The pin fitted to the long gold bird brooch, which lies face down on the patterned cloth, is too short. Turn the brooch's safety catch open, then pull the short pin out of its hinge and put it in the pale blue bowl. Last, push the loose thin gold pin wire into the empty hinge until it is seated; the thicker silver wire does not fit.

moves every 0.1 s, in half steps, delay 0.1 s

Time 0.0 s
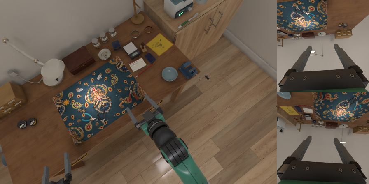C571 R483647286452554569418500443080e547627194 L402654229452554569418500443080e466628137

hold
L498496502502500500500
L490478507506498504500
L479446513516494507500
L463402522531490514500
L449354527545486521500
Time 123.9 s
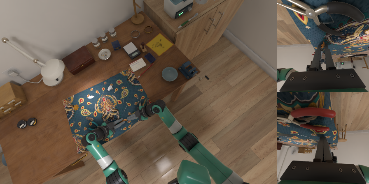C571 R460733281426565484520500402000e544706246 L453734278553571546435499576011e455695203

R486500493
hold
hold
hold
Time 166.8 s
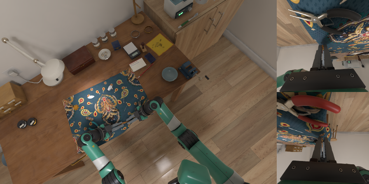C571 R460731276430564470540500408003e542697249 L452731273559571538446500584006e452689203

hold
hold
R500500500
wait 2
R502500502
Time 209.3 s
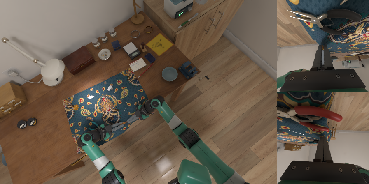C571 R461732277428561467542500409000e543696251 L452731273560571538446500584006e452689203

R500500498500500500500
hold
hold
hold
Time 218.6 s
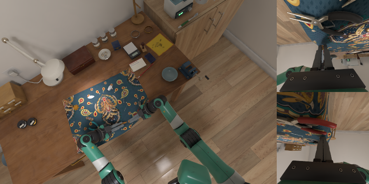C571 R464733277428561467542500409000e546700251 L452731273562567541445500584006e452690202

hold
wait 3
R502502500
R504502502
R504504502
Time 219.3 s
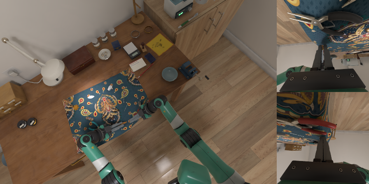C571 R465733277428561467542500409000e546700251 L452731273562567541445500584006e452690202

R502504504
hold
hold
hold
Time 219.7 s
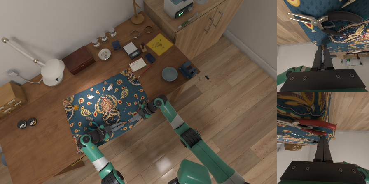C571 R465733278428561467542500409000e546700251 L452731273562567541445500584006e452690202

hold
hold
hold
hold
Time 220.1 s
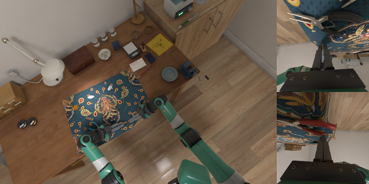C571 R465733278428561467542500409000e546699251 L452731273562567541445500583006e452691202

R502502502 L502498500
R502498502 L502496500
R502494502 L502490500
R500490502 L500486500
R500486502 L500482500
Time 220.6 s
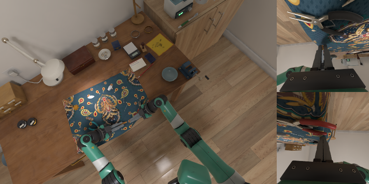C571 R465733278428561467542500409000e546699251 L452731273562567541445500583006e452691202

R500486502 L498482500
R500490500 L500486498
hold
hold
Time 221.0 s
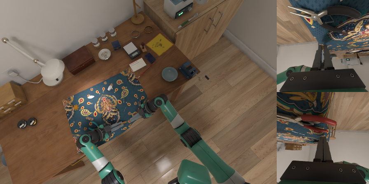C571 R465731278428561467542500409000e546699252 L452729273562567541445500583006e452690202

hold
L500500500
hold
hold
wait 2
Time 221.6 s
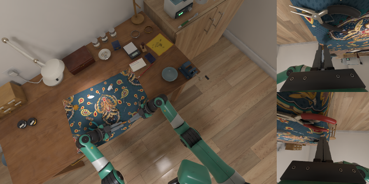C571 R465731278428561467542500409000e546699251 L452728273562567541445500584006e452690202

hold
R498498500
hold
hold
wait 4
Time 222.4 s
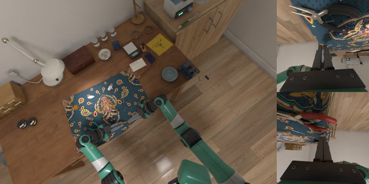C571 R465731278428561467542500409000e546698252 L452728273562567541445500584006e452690202

hold
hold
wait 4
R498498498
hold
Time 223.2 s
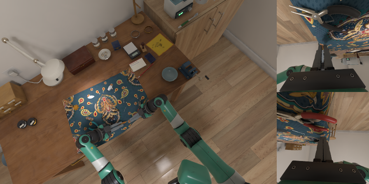C571 R465730278428561467542500409000e546698252 L452728273562567541445500584006e452690202

R496498498
hold
R496498498
R496498498
hold
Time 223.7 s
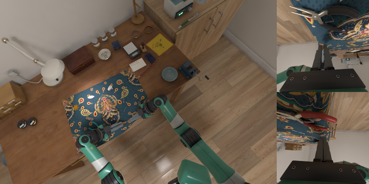C571 R465730278428562467542500409000e545698251 L452728272562567541445500583006e451690202

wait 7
R498500498
hold
R500500498
R500500500
hold
R500500500
R500500498
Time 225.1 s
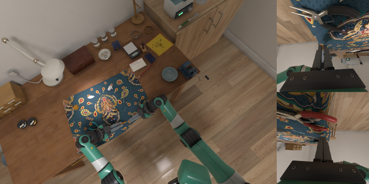C571 R465730278428562467542500409000e545698251 L452728272562567541445500583006e451690202

R500502498
hold
hold
hold
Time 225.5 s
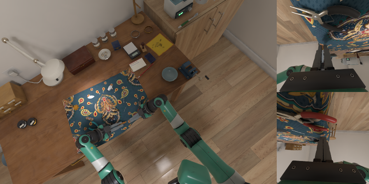C571 R465731278428561467542500409000e546699251 L452728272562567541445500584006e452690202

hold
hold
R500498500
hold
hold
R498498500
R498498500
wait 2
